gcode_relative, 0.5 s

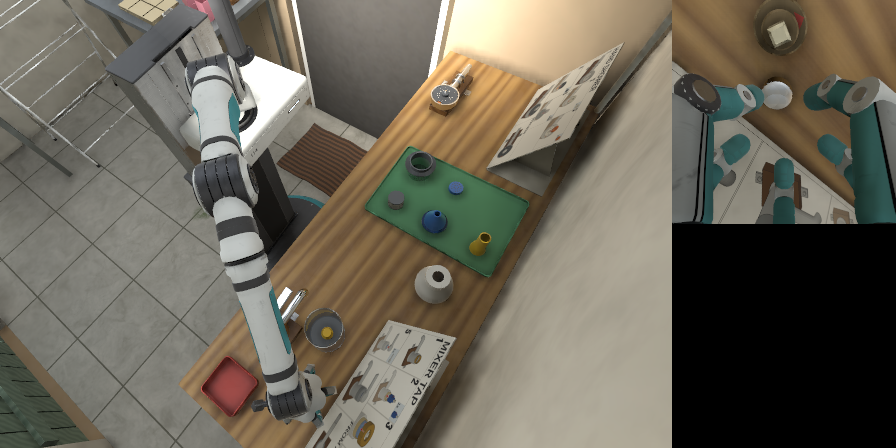R 591 -471 76, 0 0 -100, 18 98 0, 60, tips 0 -38 147, 36 -12 147, 22 30 147, -22 30 146, -36 -12 146. Base. Camera 721 -396 1066, -30 33 -90, 84 54 -8

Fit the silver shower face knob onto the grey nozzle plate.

G91 G1 X-0.5 Y-2.0 Z-10.5 A0.0 B0.0 C-0.5 S49.4
M100 (thumb) 0.0 4.5 0.0
M100 (index) -4.5 2.3 0.2
M100 (middle) -3.1 -4.1 0.1
M100 (ring) 2.6 -3.8 0.2
M100 (little) 4.1 2.0 0.0
